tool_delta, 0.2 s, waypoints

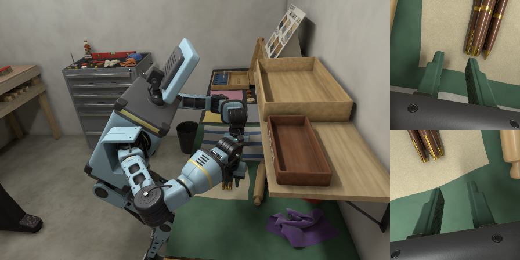R 88 734 789, 8 97 25, 95 1 -31, 30. L 132 762 978, -3 98 -20, -99 0 17, 28. Base. Camera 833, -4 52 86, 100 8 0

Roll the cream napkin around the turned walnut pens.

L487489494501489500500
